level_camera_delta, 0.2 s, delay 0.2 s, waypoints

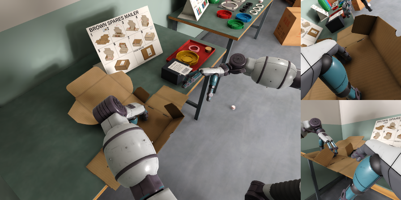R 235 713 712, -48 67 -56, -88 -41 25, 119, tips 21 -14 152, 30 130 154, 6 130 154. L -60 739 518, 4 100 -1, -46 1 -89, 97, tips 21 0 153, 30 -117 155, 5 -117 153. Base. Camera 1540, 0 74 68, 100 0 0

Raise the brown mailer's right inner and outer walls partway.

R529536511523485523499t500500500i500500500m499500500 L500512496496500500501t500500501i500500500m500501501 B500499500
